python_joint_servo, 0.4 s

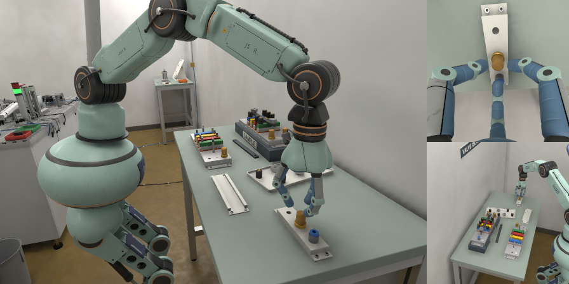R joints 49 52 62 7 61 -18, 405 -491 73, 0 0 -100, 82 -57 0, 32, tips 0 -24 146, 21 12 146, -21 12 146. Torso joints 267. Base. Camera 125 -886 390, 22 91 -35, 97 -25 -4
arm.servo_j([0.860, 0.906, 1.086, 0.128, 1.060, -0.316])
arm.gripper.move(0.032)
arm.move_thumb(0.000, -0.024, 0.146)
arm.move_index(0.021, 0.012, 0.146)
arm.move_middle(-0.021, 0.012, 0.146)
torso.move(0.267)
base.move(0.000, 0.000, 0.000)

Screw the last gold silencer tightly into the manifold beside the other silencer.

arm.servo_j([0.858, 0.917, 1.085, 0.129, 1.048, -0.314])
arm.gripper.move(0.033)
arm.move_middle(-0.021, 0.012, 0.147)
